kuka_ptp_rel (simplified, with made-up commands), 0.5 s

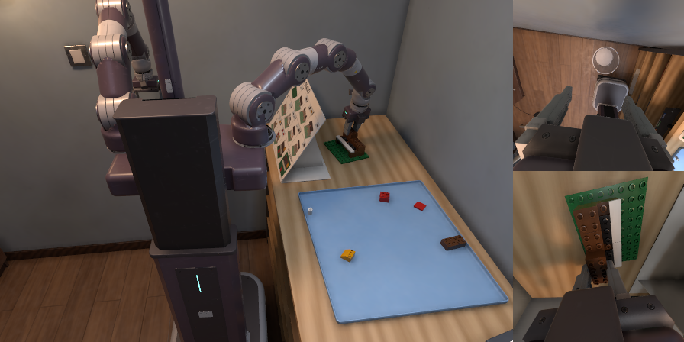R joints 53 63 17 56 19 40 96, 418 -590 75, 22 6 -97, -28 96 -1, 30. L joints 5 29 22 90 0 38 -5, 476 227 197, 0 0 -100, 0 -100 0, 94. Torso joints 798. Base. Camera -866 -194 886, 79 0 -62, -2 -100 -4

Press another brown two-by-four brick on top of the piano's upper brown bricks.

R: PTP_REL {A1 -0.16, A2 0.42, A3 -0.28, A4 -0.28, A5 -0.81, A6 0.24, A7 0.84}
R: GRIP(20.6)
L: PTP_REL {A1 0.02, A2 0.04, A3 -0.06, A4 -0.09, A5 0.01, A6 0.12, A7 -0.02}
